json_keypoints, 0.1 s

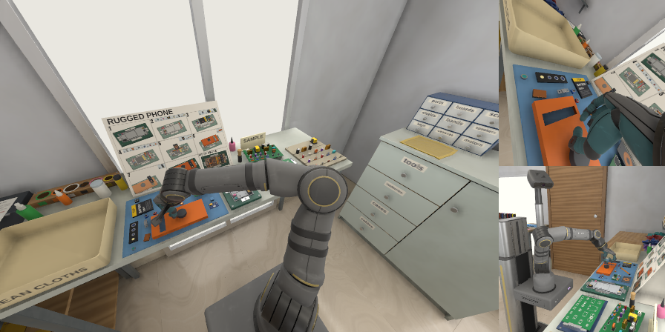R 424 205 884, 0 -1 -100, 87 50 0, 5, tips 15 27 90, 15 53 92, 5 36 62. Base. Camera 16 120 1351, 69 -35 -63, -46 -89 0
{"arm": {"points": [424.2, 205.5, 1003.7, 413.2, 198.5, 883.7, 435.0, 211.0, 883.6], "thumb": [14.6, 26.6, 90.5], "index": [15.2, 52.6, 91.9], "middle": [5.3, 36.1, 61.9]}, "base": [0.0, 0.0, 0.000]}

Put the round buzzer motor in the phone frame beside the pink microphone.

{"arm": {"points": [395.0, 268.1, 999.3, 385.3, 260.5, 879.3, 405.6, 276.0, 879.4], "thumb": [14.6, 25.8, 90.4], "index": [15.2, 52.6, 91.8], "middle": [5.3, 36.2, 61.5]}, "base": [0.0, 0.1, 0.000]}
